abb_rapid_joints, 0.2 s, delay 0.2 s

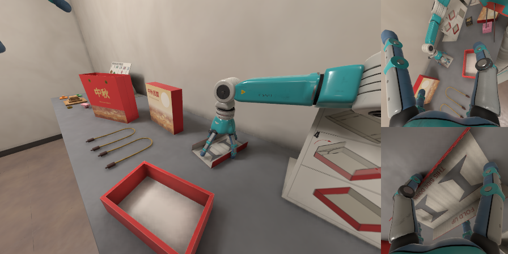R joints 58 27 -60 62 -116 82 15, 535 -180 14, -1 0 -100, -89 -45 1, 106, tips 0 -61 126, 87 0 116, 0 59 127, -89 0 115. L joints 50 51 -11 107 -67 86 -114, 419 165 403, -2 -84 -55, -99 -4 10, 126, tips 0 73 123, 95 0 110, 0 -73 123, -96 0 109. Torso joints 558. Base. Head -8 29. Camera 166 -12 318, 86 -12 -49, -14 -99 0
T_ROB_R: MoveAbsJ [57.6,26.5,-60.0,61.9,-116.4,81.8,15.3], vmax, fine, tool0;
T_ROB_R: g_MoveTo 106.4;
T_ROB_R: Set_thumb [0.0,-60.8,126.0];
T_ROB_R: Set_index [86.8,0.0,115.8];
T_ROB_R: Set_middle [0.0,58.9,126.7];
T_ROB_R: Set_ring [-88.5,0.0,114.8];
T_ROB_L: MoveAbsJ [49.9,50.5,-11.1,107.2,-67.1,86.0,-114.2], vmax, fine, tool0;
T_ROB_L: g_MoveTo 126.1;
T_ROB_L: Set_thumb [0.0,72.6,123.2];
T_ROB_L: Set_index [94.9,0.0,109.7];
T_ROB_L: Set_middle [0.0,-72.8,123.1];
T_ROB_L: Set_ring [-95.9,0.0,108.9];
Set_torso [558.0];
Set_base [0.0,0.0,0.0];
Set_head [-7.9,29.3];

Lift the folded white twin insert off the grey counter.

T_ROB_R: MoveAbsJ [57.7,26.2,-60.0,61.3,-116.5,81.4,15.1], vmax, fine, tool0;
T_ROB_R: g_MoveTo 88.9;
T_ROB_R: Set_thumb [0.0,-53.8,124.7];
T_ROB_R: Set_index [78.0,0.0,121.2];
T_ROB_R: Set_middle [0.0,48.1,125.5];
T_ROB_R: Set_ring [-80.1,0.0,120.1];
T_ROB_L: MoveAbsJ [49.9,50.5,-11.2,107.1,-67.1,86.0,-114.2], vmax, fine, tool0;
T_ROB_L: Set_thumb [0.0,72.7,123.1];
T_ROB_L: Set_index [97.0,0.0,107.7];
T_ROB_L: Set_ring [-96.6,0.0,108.4];
